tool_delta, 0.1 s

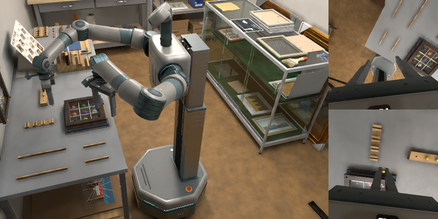R -642 1078 1394, -1 100 0, -30 0 95, 12. L -264 908 1114, 0 100 0, -84 0 55, 90. Base. Camera 1190, 1 63 78, 100 -2 0

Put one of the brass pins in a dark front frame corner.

R474438500501500500488 L500500500500500500500 B500500500
